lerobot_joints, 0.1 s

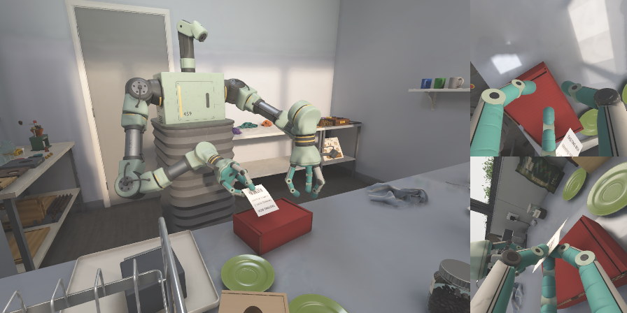R joints 26 17 -63 123 -1 -86 -96, 504 15 940, 91 27 -31, -31 -3 -95, 0, tips 0 -8 147, 6 5 146, -6 4 146. L joints 60 24 -51 85 103 -134 -83, 583 174 925, 12 0 -99, 99 6 12, 42, tips 0 29 147, 25 -15 147, -25 -14 146. Torso joints 409. Base. Camera 1069 -345 1238, -84 46 -27, 48 87 -2
{"right_j1.pos": 25.8, "right_j2.pos": 17.4, "right_j3.pos": -63.5, "right_j4.pos": 122.9, "right_j5.pos": -0.5, "right_j6.pos": -86.2, "right_j7.pos": -96.1, "right_grip.pos": 0, "right_thumb_x.pos": 0.0, "right_thumb_y.pos": -7.9, "right_thumb_z.pos": 146.6, "right_index_x.pos": 6.2, "right_index_y.pos": 4.8, "right_index_z.pos": 146.0, "right_middle_x.pos": -6.1, "right_middle_y.pos": 4.4, "right_middle_z.pos": 146.4, "left_j1.pos": 60.2, "left_j2.pos": 24.3, "left_j3.pos": -51.1, "left_j4.pos": 85.5, "left_j5.pos": 103.1, "left_j6.pos": -133.7, "left_j7.pos": -82.9, "left_grip.pos": 29, "left_thumb_x.pos": 0.0, "left_thumb_y.pos": 29.0, "left_thumb_z.pos": 146.7, "left_index_x.pos": 25.0, "left_index_y.pos": -14.6, "left_index_z.pos": 146.8, "left_middle_x.pos": -25.0, "left_middle_y.pos": -14.4, "left_middle_z.pos": 146.3, "t1.pos": 408.6, "forward.pos": 0.0, "left.pos": 0.0, "turn_left.pos": 0.0}

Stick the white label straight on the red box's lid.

{"right_j1.pos": 26.5, "right_j2.pos": 10.0, "right_j3.pos": -65.7, "right_j4.pos": 115.2, "right_j5.pos": -3.6, "right_j6.pos": -86.1, "right_j7.pos": -95.3, "right_grip.pos": 0, "right_thumb_x.pos": 0.0, "right_thumb_y.pos": -1.8, "right_thumb_z.pos": 143.7, "right_index_x.pos": 0.3, "right_index_y.pos": 0.8, "right_index_z.pos": 142.5, "right_middle_x.pos": 0.5, "right_middle_y.pos": -0.2, "right_middle_z.pos": 141.9, "left_j1.pos": 60.2, "left_j2.pos": 24.3, "left_j3.pos": -51.2, "left_j4.pos": 85.6, "left_j5.pos": 103.2, "left_j6.pos": -133.7, "left_j7.pos": -82.7, "left_grip.pos": 30, "left_thumb_x.pos": 0.0, "left_thumb_y.pos": 29.2, "left_thumb_z.pos": 146.8, "left_index_x.pos": 25.2, "left_index_y.pos": -14.9, "left_index_z.pos": 146.4, "left_middle_x.pos": -25.3, "left_middle_y.pos": -14.7, "left_middle_z.pos": 146.4, "t1.pos": 408.5, "forward.pos": 0.0, "left.pos": 0.0, "turn_left.pos": 0.0}
